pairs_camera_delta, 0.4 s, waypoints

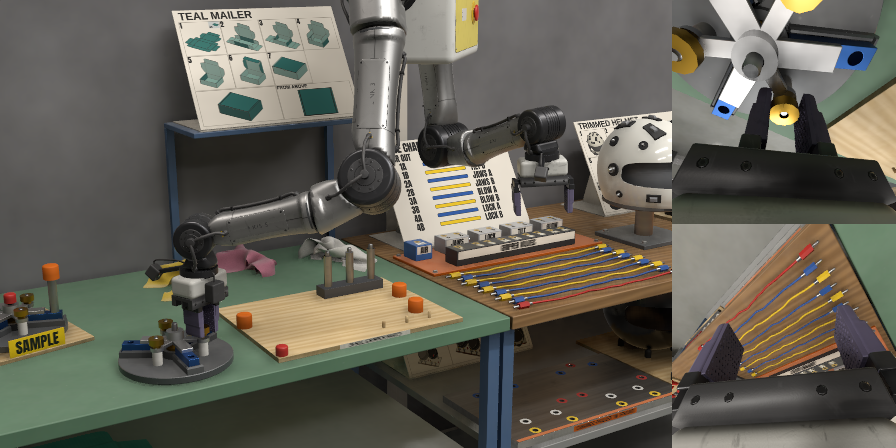R 431 -36 1926, 7 96 27, -100 6 6, 94. L -247 189 1704, 2 97 25, 59 -21 78, 26. Base. Camera 672, -2 -97 -25

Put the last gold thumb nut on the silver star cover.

R: position x=+0 y=+0 z=+0 | L: position x=+1 y=+0 z=+0 rotation rx=+0.6 ry=+47.6 rz=+12.8 grip=-26 | base forward=+0 left=+0 turn_left=+0.0
